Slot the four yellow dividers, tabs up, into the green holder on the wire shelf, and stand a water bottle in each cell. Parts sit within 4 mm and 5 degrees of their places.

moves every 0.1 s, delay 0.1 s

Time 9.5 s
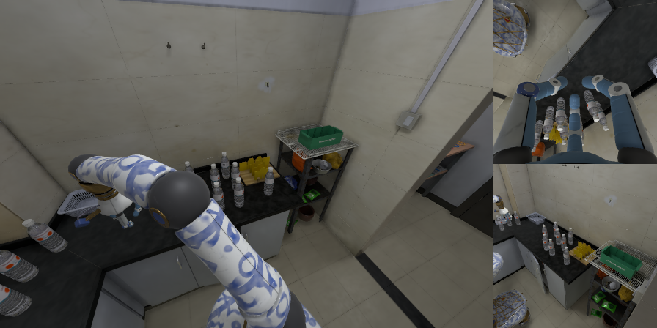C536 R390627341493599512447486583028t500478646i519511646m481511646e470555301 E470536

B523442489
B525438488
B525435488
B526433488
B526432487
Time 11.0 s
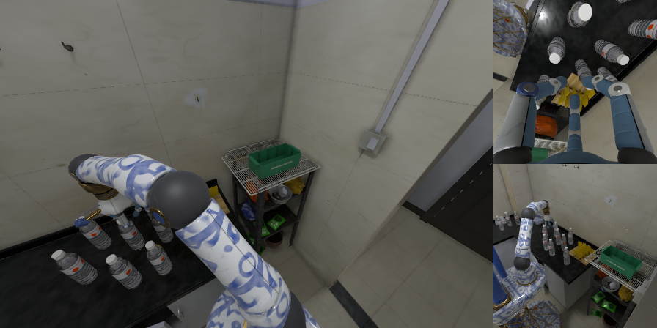C536 R390627341492599512447486583028t500478646i519511646m481511646e467555297 E470536

B521446490
B519451490
B518456492
B516460493
B514465494
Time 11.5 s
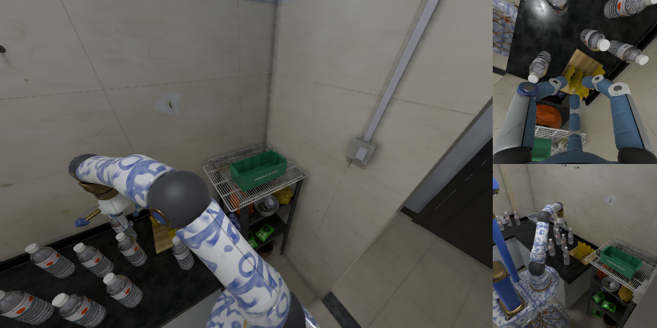C536 R390627341492599512447486583028t500478646i519511646m481511646e469555299 E470536

B511471494
B509477495
B507483497
B505489498
B502495499
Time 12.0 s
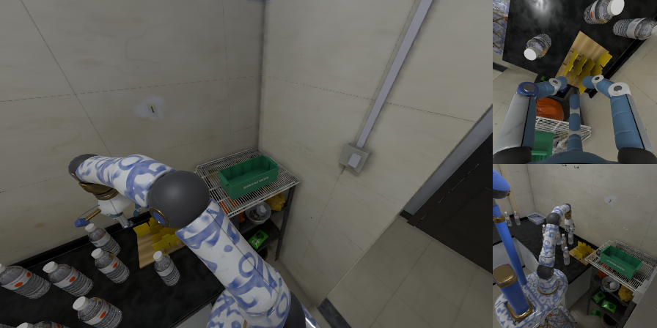C536 R390627341492599512447486583028t500478646i519511646m481511646e467555298 E470536

hold
hold
hold
hold
E504502
E524512
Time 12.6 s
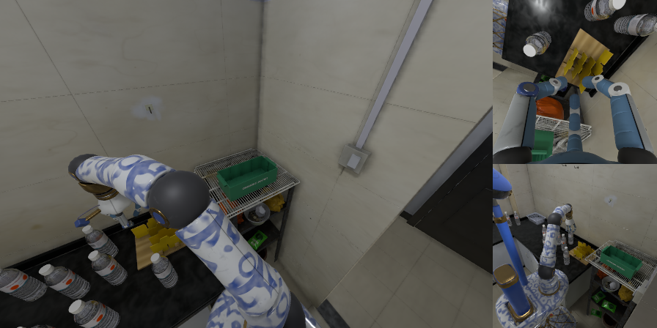C536 R390627341492599512447486583028t500478646i519511646m481511646e467555298 E470536

E555528
E585544
E601552
E595549
E568536
